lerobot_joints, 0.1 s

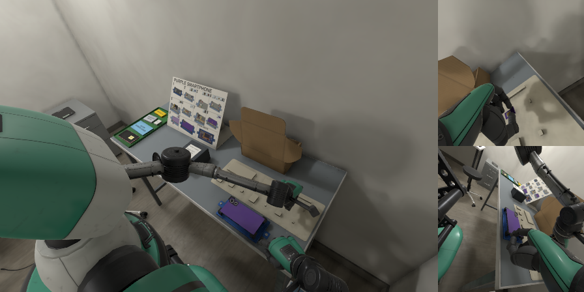R joints 70 92 -91 129 109 -35 -52, 333 -220 72, 3 10 -99, 35 93 10, 0, tips 33 78 95, 29 110 121, 6 40 64, -10 38 59, -22 37 54. L joints 72 -8 -88 61 28 -77 82, 551 -145 38, 3 2 -100, -99 -10 -3, 3, tips 18 -34 106, 18 -58 108, 7 -44 68, -10 -40 61, -21 -40 55. Torso joints 269. Base. Camera 124 -321 760, 45 58 -67, 70 -70 -14
{"right_j1.pos": 70.0, "right_j2.pos": 92.4, "right_j3.pos": -91.1, "right_j4.pos": 129.4, "right_j5.pos": 108.6, "right_j6.pos": -35.3, "right_j7.pos": -52.3, "right_grip.pos": 0, "right_thumb_x.pos": 32.7, "right_thumb_y.pos": 78.1, "right_thumb_z.pos": 94.6, "right_index_x.pos": 28.7, "right_index_y.pos": 110.2, "right_index_z.pos": 121.3, "right_middle_x.pos": 5.5, "right_middle_y.pos": 40.4, "right_middle_z.pos": 64.4, "right_ring_x.pos": -9.5, "right_ring_y.pos": 37.8, "right_ring_z.pos": 59.1, "right_little_x.pos": -22.1, "right_little_y.pos": 37.4, "right_little_z.pos": 54.3, "left_j1.pos": 72.2, "left_j2.pos": -8.1, "left_j3.pos": -87.5, "left_j4.pos": 60.7, "left_j5.pos": 28.0, "left_j6.pos": -76.8, "left_j7.pos": 81.9, "left_grip.pos": 3, "left_thumb_x.pos": 17.8, "left_thumb_y.pos": -33.6, "left_thumb_z.pos": 106.2, "left_index_x.pos": 18.2, "left_index_y.pos": -58.4, "left_index_z.pos": 108.0, "left_middle_x.pos": 6.7, "left_middle_y.pos": -44.1, "left_middle_z.pos": 68.4, "left_ring_x.pos": -9.5, "left_ring_y.pos": -40.0, "left_ring_z.pos": 60.9, "left_little_x.pos": -20.8, "left_little_y.pos": -40.1, "left_little_z.pos": 54.9, "t1.pos": 269.3, "forward.pos": 0.0, "left.pos": 0.0, "turn_left.pos": 0.0}

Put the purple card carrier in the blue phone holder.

{"right_j1.pos": 69.9, "right_j2.pos": 92.3, "right_j3.pos": -91.2, "right_j4.pos": 129.2, "right_j5.pos": 108.4, "right_j6.pos": -35.2, "right_j7.pos": -52.2, "right_grip.pos": 0, "right_thumb_x.pos": 33.1, "right_thumb_y.pos": 77.8, "right_thumb_z.pos": 94.5, "right_index_x.pos": 28.8, "right_index_y.pos": 110.3, "right_index_z.pos": 121.2, "right_middle_x.pos": 5.5, "right_middle_y.pos": 40.1, "right_middle_z.pos": 64.8, "right_ring_x.pos": -9.6, "right_ring_y.pos": 37.4, "right_ring_z.pos": 59.1, "right_little_x.pos": -21.8, "right_little_y.pos": 37.4, "right_little_z.pos": 54.6, "left_j1.pos": 73.5, "left_j2.pos": 0.6, "left_j3.pos": -88.6, "left_j4.pos": 74.8, "left_j5.pos": 30.5, "left_j6.pos": -76.0, "left_j7.pos": 78.2, "left_grip.pos": 1, "left_thumb_x.pos": 17.8, "left_thumb_y.pos": -36.7, "left_thumb_z.pos": 104.7, "left_index_x.pos": 18.4, "left_index_y.pos": -54.8, "left_index_z.pos": 106.4, "left_middle_x.pos": 6.7, "left_middle_y.pos": -44.1, "left_middle_z.pos": 66.3, "left_ring_x.pos": -9.6, "left_ring_y.pos": -40.5, "left_ring_z.pos": 59.3, "left_little_x.pos": -20.8, "left_little_y.pos": -40.0, "left_little_z.pos": 53.2, "t1.pos": 270.4, "forward.pos": 0.0, "left.pos": 0.0, "turn_left.pos": 0.0}
